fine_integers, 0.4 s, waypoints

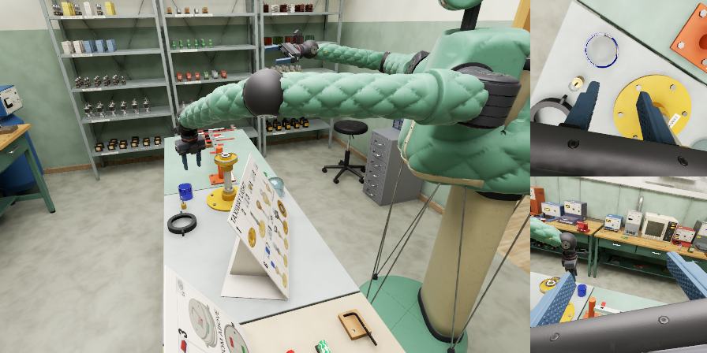R 721 -414 1330, 81 58 -7, 56 -74 37, 110. L 993 27 945, 9 -11 -99, -71 -70 1, 46. Base. Camera 479 1086 1474, 17 -87 -46, -98 -18 -2
72070,-41363,133035,-19152,-10557,-20210,11000,99320,2651,94522,28306,-11867,2008,4603,0,0,0

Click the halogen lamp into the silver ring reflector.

72101,-41392,132997,-19157,-10541,-20204,11000,101837,10848,85543,28969,-12196,73,4603,-3,-7,-5
